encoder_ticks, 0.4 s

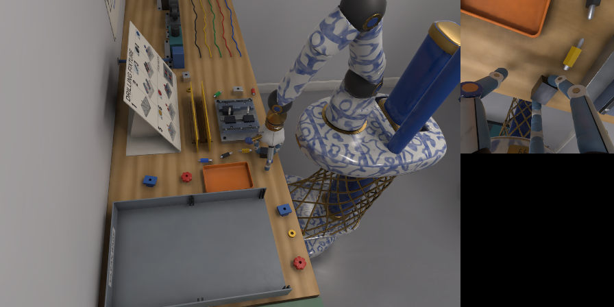R joints -31 28 -23 142 41 17 72, 340 50 24, -1 0 -100, -20 -98 0, 64, tips 0 -61 147, 27 14 152, -26 13 152. Torso joints 591. Base. Camera 650 692 910, -16 -59 -79, -98 17 7
1692,2367,1784,3658,2519,2239,2867,64,0,-61,147,27,14,152,-26,13,152,591,0,0,2048

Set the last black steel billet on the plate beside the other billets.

1686,2363,1777,3659,2513,2244,2871,49,0,-61,147,17,12,151,-17,11,152,591,0,0,2048
